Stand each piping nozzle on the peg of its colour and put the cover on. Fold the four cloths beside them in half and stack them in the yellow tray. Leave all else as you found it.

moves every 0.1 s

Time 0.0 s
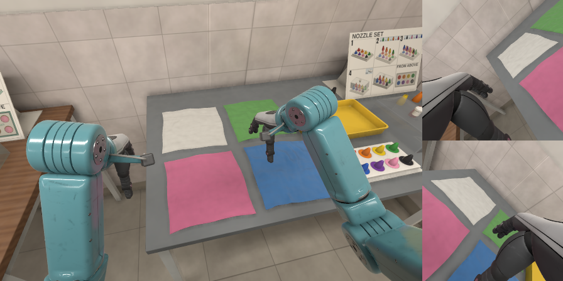C545 R531603351500600500474500596096t515488623i521606624m504606625e574599283 L447594319500600500527500404096t515512623i521394624m504394625e441601252 E485545

hold
E490499
E465496
E431493
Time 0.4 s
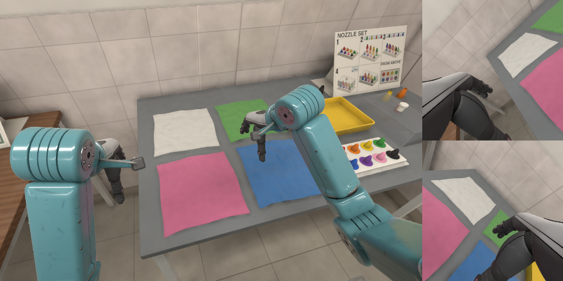C545 R521603353500600500466500594096t515488623i521606624m504606625e569599289 L440594314500600500534500406096t515512623i521394624m504394625e440601247 E480545

E402490
E387489
E391489
E414492
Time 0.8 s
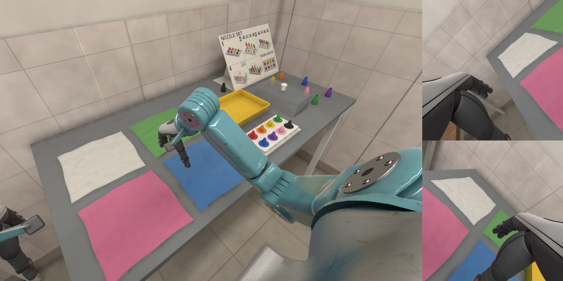C542 R468604352500600500431500572096t515488623i521606624m504606625e538600313 L409595284500600500569500428096t515512623i521394624m504394625e436602222 E456542

E448495
hold
hold
hold
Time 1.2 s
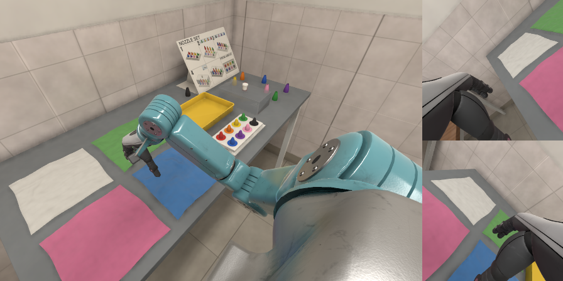C541 R446605345500600500419500558096t515488623i521606624m504606625e522600319 L401595268500600500581500442096t515512623i521394624m504394625e438603212 E446541

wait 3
E503502
E520511
E550527
E584545
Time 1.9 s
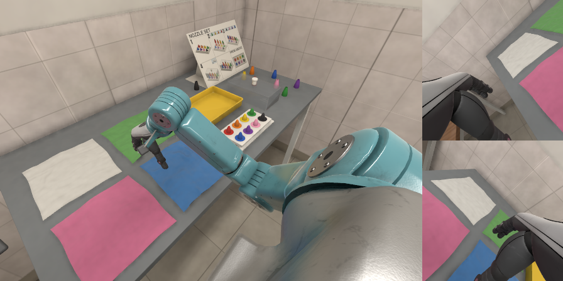C543 R452604348500600500422500562096t515488623i521606624m504606625e526599318 L403595272500600500578500438096t515512623i521394624m504394625e438602215 E448543

E610559
E623566
E618563
E596552
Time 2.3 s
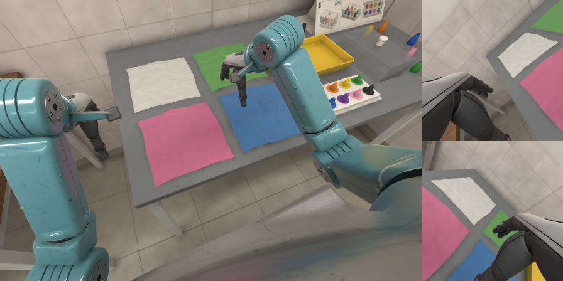C559 R519598358500600500464500593096t515488623i521606624m504606625e568594294 L438589318500600500536500407096t515512623i521394624m504394625e439596250 E479559

E562533
hold
hold
hold
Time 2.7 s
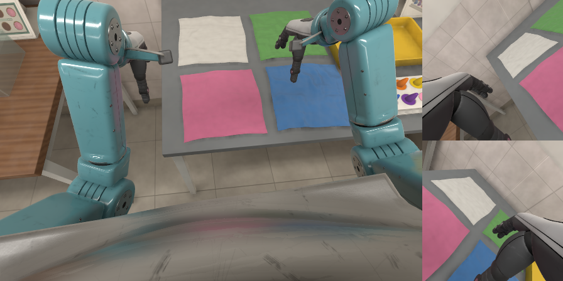C566 R545596352500600500485500599096t515488623i521606624m504606625e580592280 L458587330500600500516500401096t515512623i521394624m504394625e444594264 E491566

hold
hold
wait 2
B500498500
B500493501
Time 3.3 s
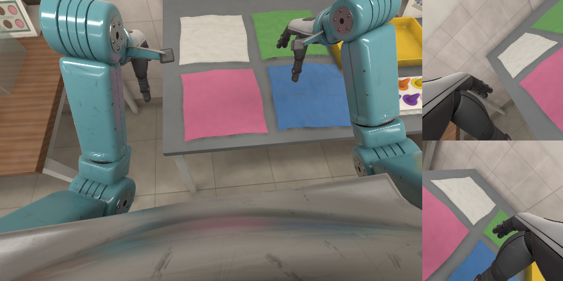C566 R546596352500600500485500599096t515488623i521606624m504606625e580592280 L458587330500600500515500401096t515512623i521394624m504394625e444594264 E491566

B500487501
B500481501
B500476502
B501470503
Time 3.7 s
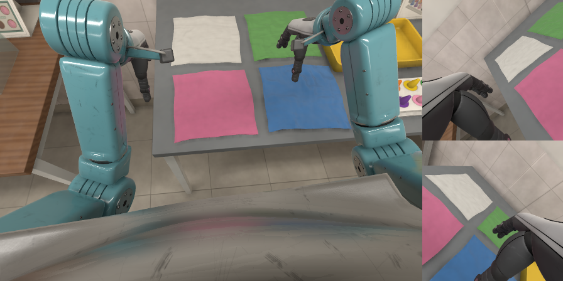C566 R545596352500600500485500599096t515488623i521606624m504606625e578592279 L458587330500600500515500401096t515512623i521394624m504394625e443594264 E491566

B501465503
B500460503
B500456503
B501451504
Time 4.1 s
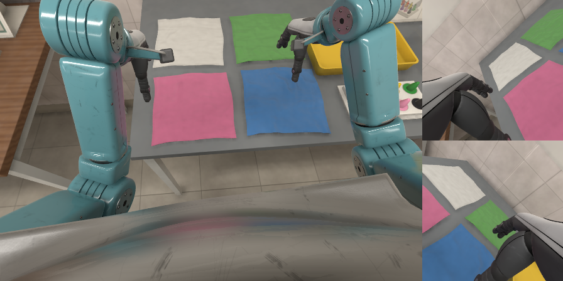C566 R545596352500600500485500599096t515488623i521606624m504606625e577592279 L458587330500600500515500401096t515512623i521394624m504394625e442594264 E491566

B501447504
B501444505
B501440505
B501437505
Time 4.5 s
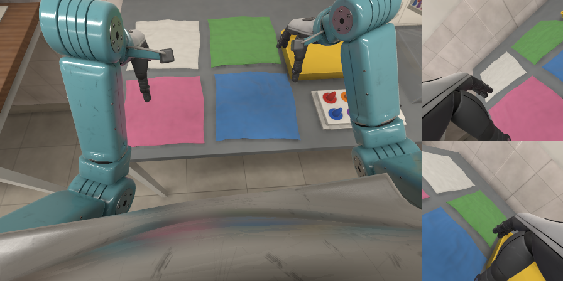C566 R546596352500600500485500599096t515488623i521606624m504606625e577592279 L458587330500600500515500401096t515512623i521394624m504394625e441594264 E491566

B501435505
B501433505
B501431506
B501429506
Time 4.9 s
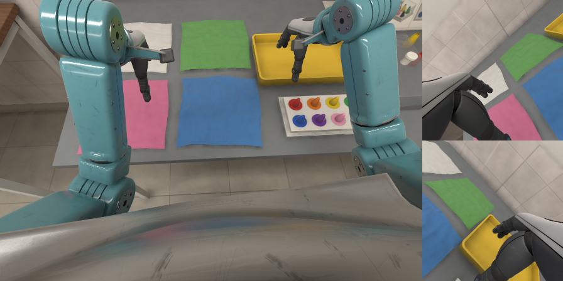C566 R545596352500600500485500599096t515488623i521606624m504606625e576592279 L458587330500600500515500401096t515512623i521394624m504394625e441594264 E491566

B501429506
B501429506
B501429506
B501429505
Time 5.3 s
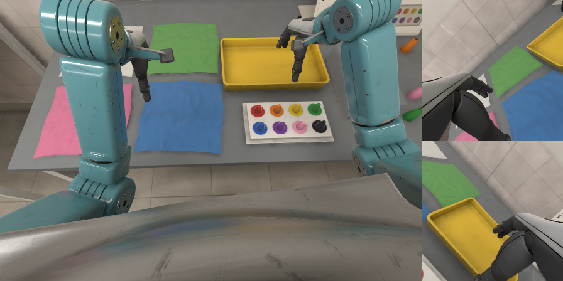C566 R545596352500600500485500599096t515488623i521606624m504606625e580592280 L458587330500600500515500401096t515512623i521394624m504394625e445594264 E491566

B501430505
B501432506
B501435506
B501437505
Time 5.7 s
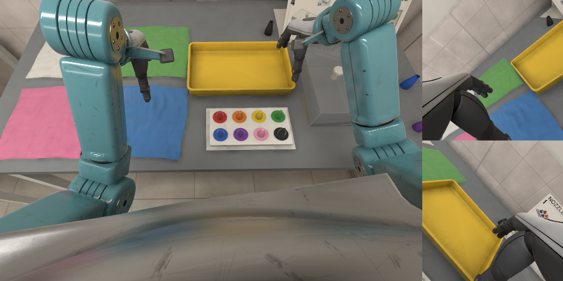C566 R545596352500600500485500599096t515488623i521606624m504606625e576592279 L458587330500600500515500401096t515512623i521394624m504394625e441594264 E491566

B501440504
B501443504
B501446505
B500450505
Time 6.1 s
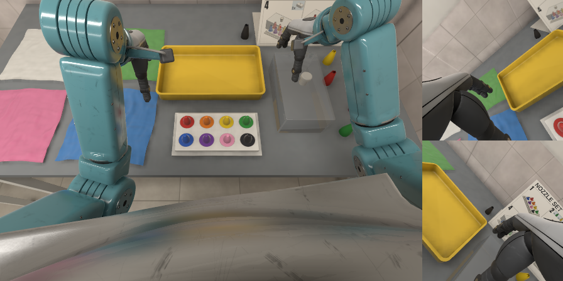C566 R545596352500600500485500599096t515488623i521606624m504606625e577592279 L458587330500600500515500401096t515512623i521394624m504394625e442594264 E491566

B500455504
B501460503
B501464502
B500469502
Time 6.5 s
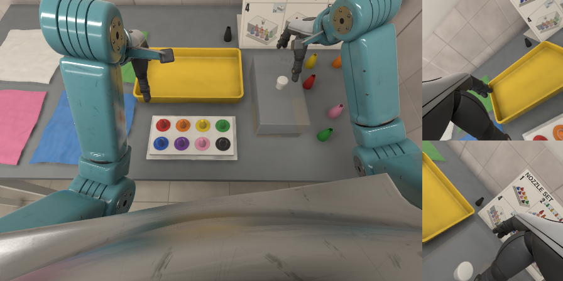C566 R545597352500600500485500599096t515488623i521606624m504606625e578592279 L458587330500600500515500401096t515512623i521394624m504394625e443594264 E491566

B500475502
B500481502
B500486501
B500491501
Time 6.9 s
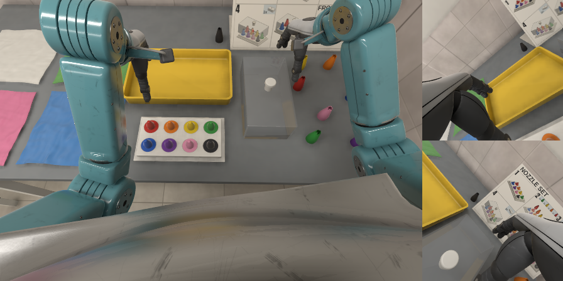C566 R545596352500600500485500599096t515488623i521606624m504606625e579592279 L458587330500600500515500401096t515512623i521394624m504394625e444594264 E491566

hold
hold
R500500499 L497500500
R507501495500499500500t500506501i500494501m500494500 L490500499500499500500e489501501
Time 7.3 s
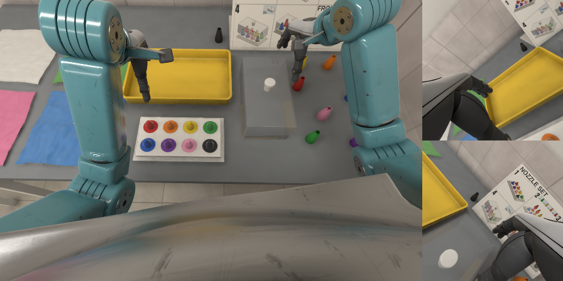C566 R546596352500600500485500599096t515488623i521605624m504606625e580592279 L457587330500600500515500401096t515512623i521394624m504394625e445594264 E491566

R515502489500498500500t500511501i500489501m500488500 L481500499500498500500e481501501
R522503483500498500500t500511501i500488501m500488500 L469500498500497500500e481502498
R527505479500497500500t500512500i500488500m500488500 L461500498500497500500e483503496
R530505478500496500500t500511500i500489500m500488500 L458501497500496500500e481503496
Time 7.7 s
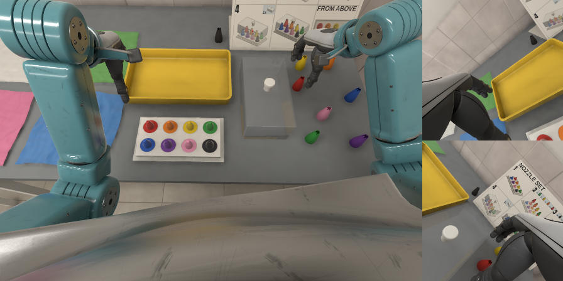C566 R554598346500600500482500598077t515500624i521592626m504593625e587593271 L446587330500600500519500402096t515512623i521394624m504394625e437595264 E491566

R530505477500496500500t500511501i500494501m500497500 L458501497500496500500e472502496
R528506475500497500500t500502500i500499500m500499500 L457501497500496500500e461499495
R524508473500497500500t500502500i500499500m500499500 L457500498500496500500e455496494
R516512470499497499500t501516498i500489499m500492499 L457500498500496500500e458495492
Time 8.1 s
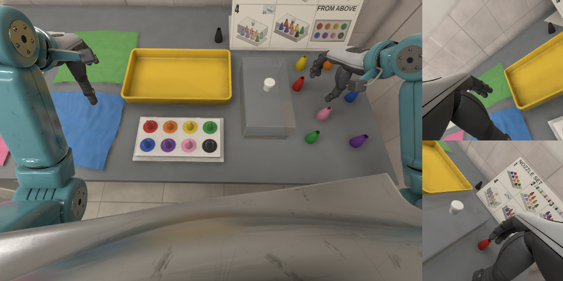C566 R566600335500600501476499597064t515508625i521586626m504588625e595593257 L428587328500600500524500403096t515512623i521394624m504394625e422595261 E491566

R508515468499498499500t500500499i500501500m500498500 L458501497500496500500e469496491
R502517467500498500500t500505500i500497500m500497500 L458501497500496500500
R499517467500498500500t499492501i500504500m500501501 L459500497500496501500
R499516469499498500500t500495500 L462500498500497501500
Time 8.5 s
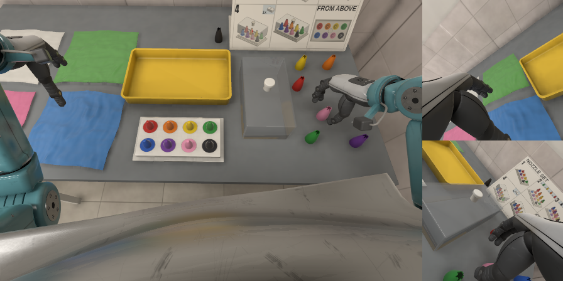C566 R568608319500600501473499596056t515512625i521583626m504584626e595594238 L407588327500600500531500405096t515512623i521394624m504394625e411594258 E491566

R499514474m500501500 L467501498500497500500
R499510480500499500500 L475501499500497500500
R499507486 L483501499
R499504493 L491500499
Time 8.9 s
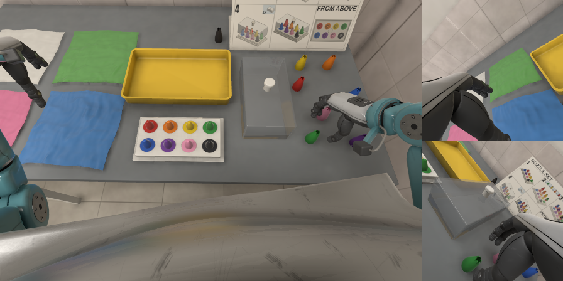C566 R568612312500600501471499596060t515509624i521584626m504585625e593593226 L398588326500600500533500406096t515512623i521394624m504394625e406593256 E491566

hold
R500500500
hold
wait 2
R500506500t500504500i500498500m500497500
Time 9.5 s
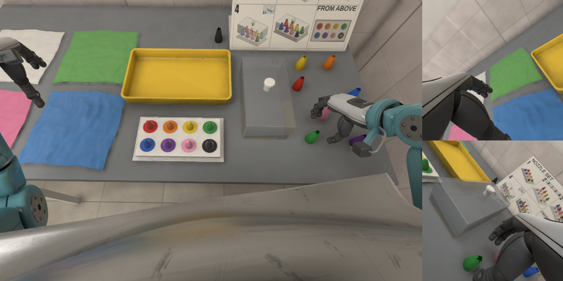C566 R567612311500600501471500596061t515509624i521584626m504585625e593593225 L398588326500600500533500406096t515512623i521394624m504394625e406593255 E491566

R500513500t500506500i500496500m500495500
R499520500m500495500
R499524500t500504500m500499500
R499523500t500512499i500493499m500497499e490503492
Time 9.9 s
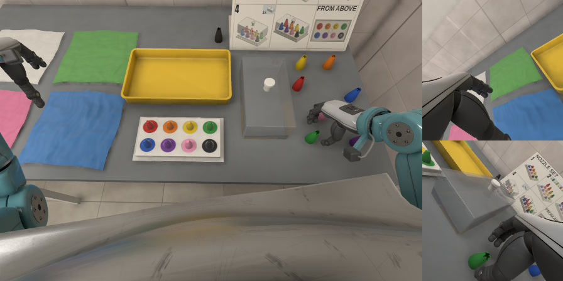C566 R567620311500600500471500596051t515514624i521580626m504580625e591593222 L398588326500600500533500406096t515512623i521394624m504394625e406593255 E491566

R499520500t500500501i500499500m500499500e491503494
R500515500t500498500e494502496
R500510500e497500498
R500506500e498500499
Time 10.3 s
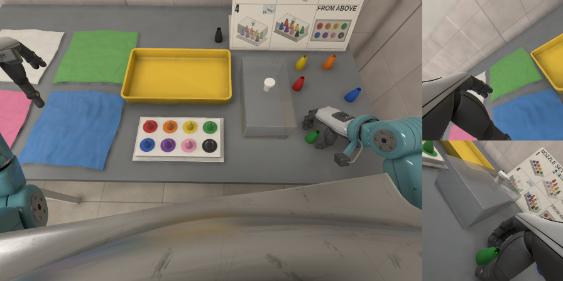C566 R567626311500600500471500596049t515515624i521579626m504579625e588594220 L398588326500600500533500406096t515512623i521394624m504394625e406593255 E491566

Rt500499500e499500500
hold
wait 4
R501499500
hold
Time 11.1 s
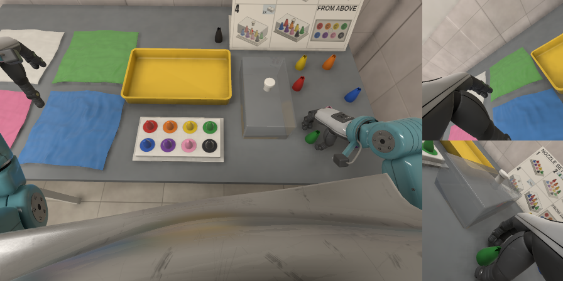C566 R567627311500600501471500596050t515514624i521579626m504579625e588594220 L398588326500600500533500406096t515512623i521394624m504394625e406593255 E491566

R500500500
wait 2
Rt500505500i500495500m500495500
hold
Rt500505500i500494500m500495500
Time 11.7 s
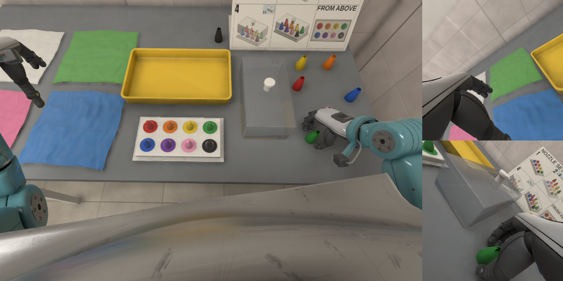C566 R567627311500600500471500596042t515518624i521575626m504575625e588594220 L398588326500600500533500406096t515512623i521394624m504394625e406593255 E491566

Rt500504500i500494500m500495500
Rt500504500i500494500m500495500
Rt500504500i500494500m500495500
Rt500504500i500494500m500495500
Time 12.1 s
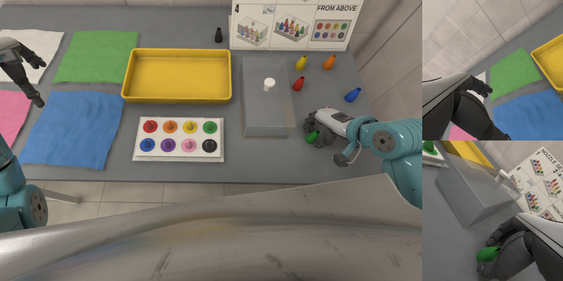C566 R567627311500600500471500596031t515523624i521568626m504569625e588594220 L398588326500600500533500406096t515512623i521394624m504394625e406593255 E491566

Rt500504500i500494500m500495500
Rt500504500i500494500m500495500
Rt500504500i500494500m500495500
Rt500504500i500493500m500495500
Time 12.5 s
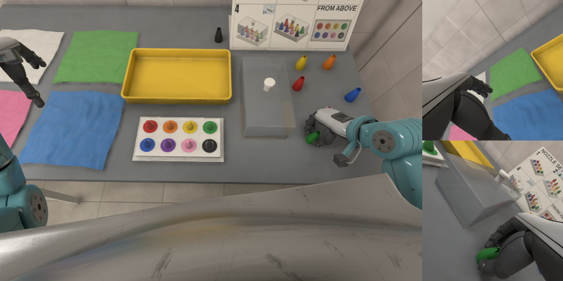C566 R567627311500600500471500596022t515526624i521562626m504564625e588594220 L398588326500600500533500406096t515512623i521394624m504394625e406593255 E491566

Rt499500500i500499499m500495500
Rt500503499i500497498m500499499
Rt500508498i500495498m500499499
Rt501513497i500493498m500498498
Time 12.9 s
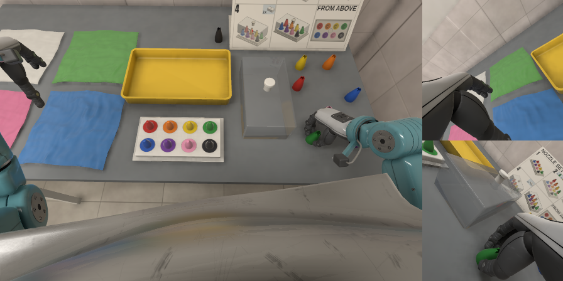C566 R567627311500600500471500596020t515526624i521560625m504563625e588594220 L398588326500600500533500406096t515512623i521394624m504394625e406593255 E491566

Ri499493498
Ri499492498m500496499
Rm500496499
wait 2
R500489501500498500500
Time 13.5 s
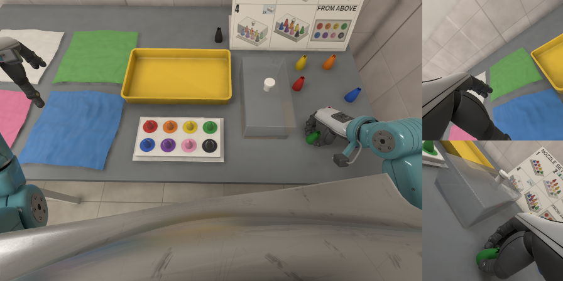C566 R567627311500600501471500596019t515527624i521559626m504562625e588594220 L398588326500600500533500406096t515512623i521394624m504394625e406593255 E491566

R501477502499497500500
R500466508500495500500
R498460515500494500500
R496460523500492500500
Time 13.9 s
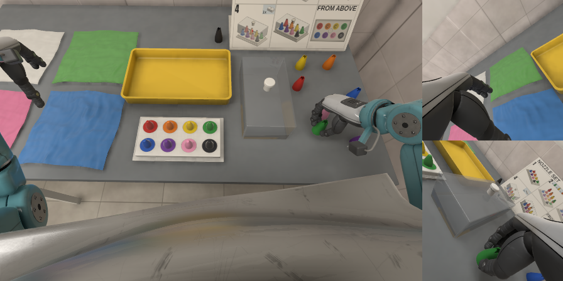C566 R567614315500600500465500594019t515527624i521559626m504562625e595593229 L398588326500600500533500406096t515512623i521394624m504394625e406593256 E491566

R492465530500490500500
R482472529500490500500e508495555
R471478524500491500500e498498550
R461487514500493500500
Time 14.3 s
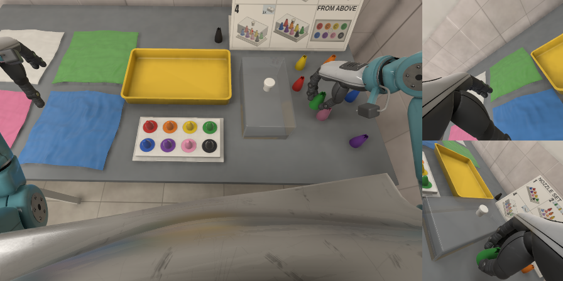C566 R559601326501600500452500588019t515527624i521559626m504562625e599591252 L398588326500600500533500406096t515512623i521394624m504394625e405593255 E491566

R455494505500495501500
R452498501500495501500
R451499501500495500500
R451499502500496500500
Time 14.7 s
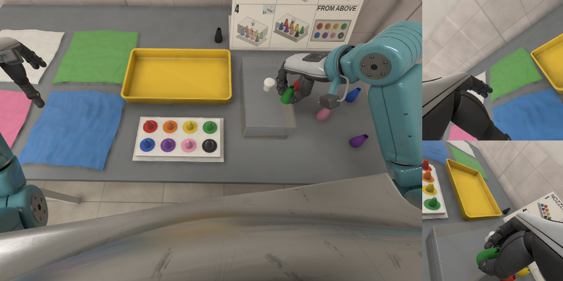C566 R539600328501600500446500584019t515527624i521559626m504562625e591593264 L398588326500600500533500406096t515512623i521394624m504394625e406593255 E491566

R451499501500496501500e467508523
R452499499500495501500e466508519
R452500496500494501500
R454504491500494500500
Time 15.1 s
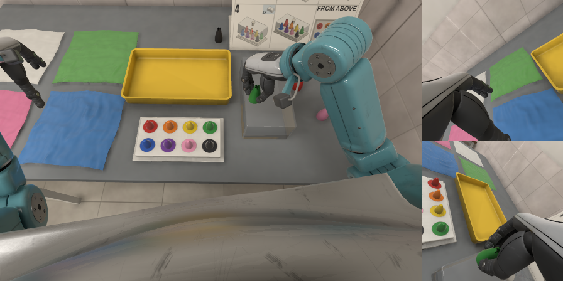C566 R519599327500600500440501580019t515527624i521559626m504562625e577596274 L398588326500600500533500406096t515512623i521394624m504394625e406593255 E491566

R455507486501494500500
R456509483501494501500 L500500500
R458510483500494501500
R465515486500495500500
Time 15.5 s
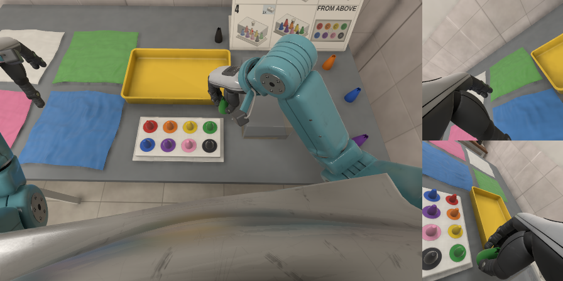C566 R500603321500600500433500574019t515527624i521559626m504562625e566598274 L398588326500600500533500406096t515512623i521394624m504394625e406593255 E491566

R475521490500497500500
R486521495
R494517498
R498510500
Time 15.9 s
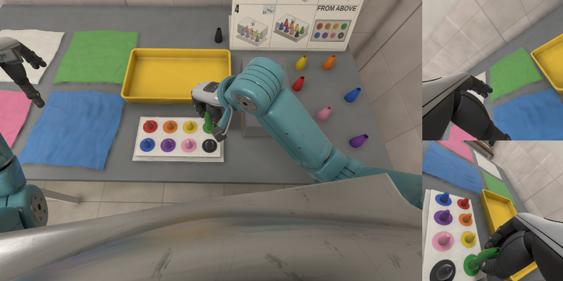C566 R492611318501600500431500572019t515527624i521559626m504562625e563600271 L398588326500600500533500406096t515512623i521394624m504394625e406593255 E491566

hold
hold
hold
R500501500
R500504500
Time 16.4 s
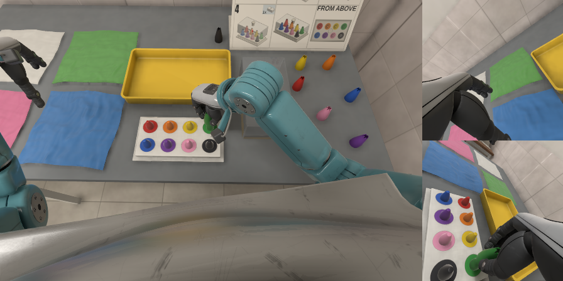C566 R492612318500600500431500572019t515527624i521559626m504562625e563600270 L398588326500600500533500406096t515512623i521394624m504394625e406593255 E491566

R501506500
R501506500t502512497
R500506500
R500506500
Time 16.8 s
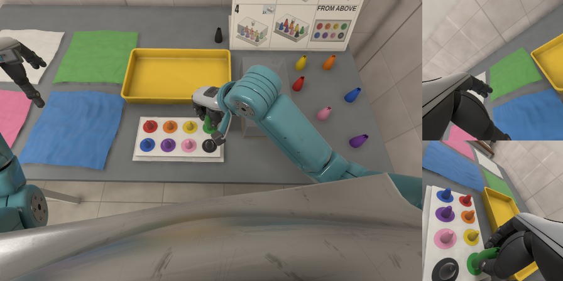C566 R492615318500600500431500572019t515527624i521560626m504562625e564601269 L398588326500600500533500406096t515512623i521394624m504394625e406593255 E491566

R500506500
R500505500
R500505500
R501506500
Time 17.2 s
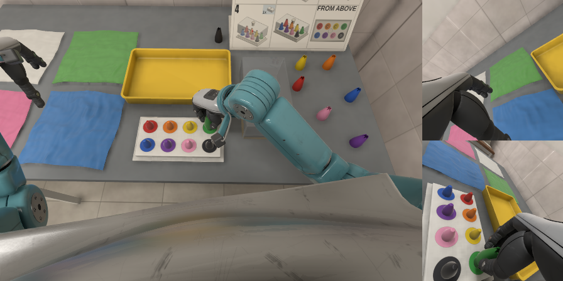C566 R493617318500600500431500572019t515527624i521560626m504562625e565601268 L398588326500600500533500406096t515512623i521394624m504394625e406593255 E491566

R501506500
R500506500
R500506500
R500506500
